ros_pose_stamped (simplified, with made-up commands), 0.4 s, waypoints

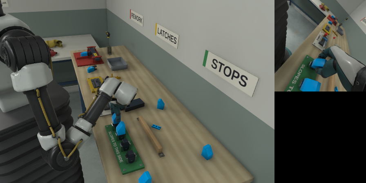R 325 -170 86, 0 1 -100, 39 92 1, 25, tips 15 26 124, 24 66 125, 6 66 125, -10 43 56, -22 42 51. Base. Camera -148 -798 710, 59 61 -52, 73 -69 2
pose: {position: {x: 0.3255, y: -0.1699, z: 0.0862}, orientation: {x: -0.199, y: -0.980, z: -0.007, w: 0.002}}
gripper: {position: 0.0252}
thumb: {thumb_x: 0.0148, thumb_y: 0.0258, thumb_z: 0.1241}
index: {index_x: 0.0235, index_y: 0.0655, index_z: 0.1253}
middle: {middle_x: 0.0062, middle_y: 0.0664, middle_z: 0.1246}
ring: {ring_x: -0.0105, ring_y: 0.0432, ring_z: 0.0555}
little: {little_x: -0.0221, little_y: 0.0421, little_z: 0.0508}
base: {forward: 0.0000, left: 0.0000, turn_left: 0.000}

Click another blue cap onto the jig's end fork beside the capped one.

pose: {position: {x: 0.3252, y: -0.1701, z: 0.0745}, orientation: {x: -0.199, y: -0.980, z: -0.007, w: 0.002}}
gripper: {position: 0.0119}
thumb: {thumb_x: 0.0153, thumb_y: 0.0287, thumb_z: 0.1232}
index: {index_x: 0.0236, index_y: 0.0640, index_z: 0.1248}
middle: {middle_x: 0.0063, middle_y: 0.0655, middle_z: 0.1242}
ring: {ring_x: -0.0102, ring_y: 0.0427, ring_z: 0.0556}
little: {little_x: -0.0216, little_y: 0.0420, little_z: 0.0508}
base: {forward: 0.0001, left: 0.0002, turn_left: 0.000}
